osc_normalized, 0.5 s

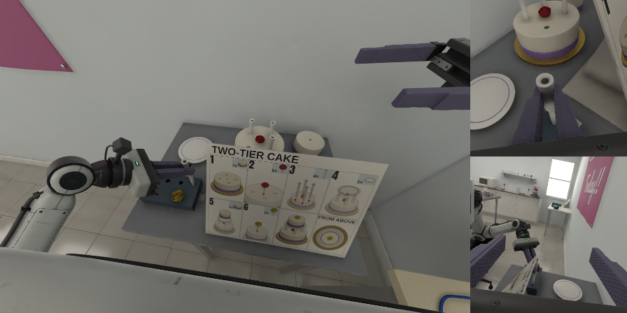R 440 -195 436, -5 100 -7, 100 6 4, 128. L 410 193 137, 55 -58 -60, -72 -69 0, 15. Base. Camera 146 10 548, 63 8 -77, 13 -99 0

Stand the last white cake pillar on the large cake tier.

[0.000, 0.000, 0.000, 0.000, 0.000, 0.000, -1.00, 0.498, -0.061, 0.313, 0.000, 0.010, -0.163, 1.00, 0.000, 0.000, 0.000]
